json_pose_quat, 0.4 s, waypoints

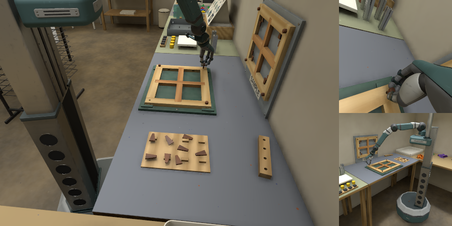R 643 313 861, -13 0 -99, 92 38 -12, 6, tips 14 35 124, 24 56 125, 6 57 124. Base. Camera 255 -753 1366, 14 78 -62, 99 -17 1
{"arm": {"position": [0.643, 0.313, 0.861], "rotation": [0.054, -0.556, -0.828, 0.039], "gripper": 0.006, "thumb": [0.014, 0.035, 0.124], "index": [0.024, 0.056, 0.125], "middle": [0.006, 0.057, 0.124]}, "base": [0.000, 0.000, 0.000]}

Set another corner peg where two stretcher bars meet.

{"arm": {"position": [0.643, 0.313, 0.855], "rotation": [0.054, -0.557, -0.828, 0.039], "gripper": 0.000, "thumb": [0.015, 0.045, 0.121], "index": [0.023, 0.052, 0.123], "middle": [0.006, 0.054, 0.123]}, "base": [0.000, 0.000, -0.001]}
